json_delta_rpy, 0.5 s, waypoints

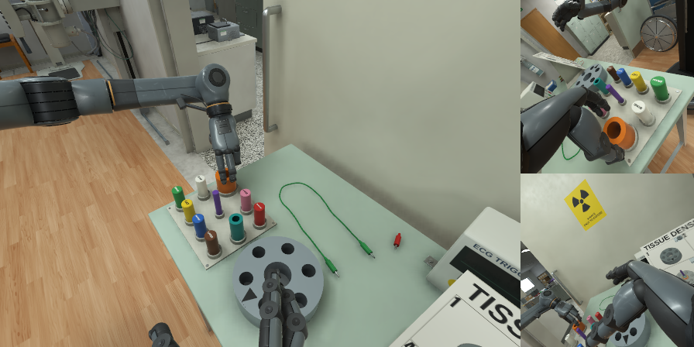R 491 -121 280, 11 95 -29, 99 -9 11, 96, tips 17 -13 122, 29 106 123, 6 107 125, -18 107 121. L 614 305 89, 0 1 -100, 10 100 1, 71, tips 17 -3 124, 28 -91 125, 6 -91 125, -13 -40 67. Base. Camera 489 -230 554, 29 68 -67, 91 -41 -2

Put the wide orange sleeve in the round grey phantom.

{"right": {"position": {"x": -0.2, "y": 0.0, "z": 0.2}}, "left": {"position": {"x": -0.5, "y": -0.2, "z": -21.8}, "rotation": {"roll": -0.4, "pitch": 0.1, "yaw": 0.0}, "grip": 0.58, "thumb": {"thumb_x": 0.1, "thumb_y": -6.6, "thumb_z": 0.0}, "index": {"index_x": -0.4, "index_y": 8.9, "index_z": 0.0}, "middle": {"middle_x": 0.0, "middle_y": 10.4, "middle_z": 0.0}, "ring": {"ring_x": 0.0, "ring_y": 0.0, "ring_z": -0.7}}, "base": {"forward": 0.1, "left": 0.0, "turn_left": 0.0}}
